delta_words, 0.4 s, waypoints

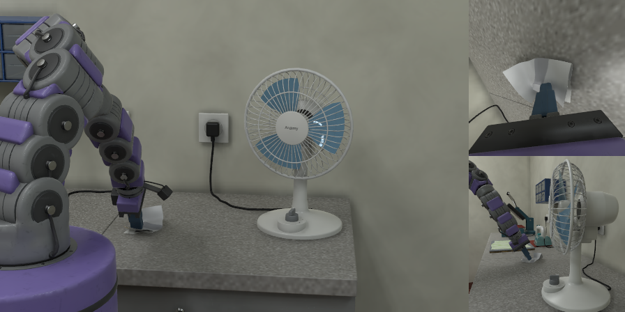R -236 621 1813, 3 87 50, -9 50 -86, 0. Base. Camera 638, 0 24 97, 100 0 0

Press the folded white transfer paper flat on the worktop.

R right 2 up 2 away 10 tipaway 0 open 33 B500500500
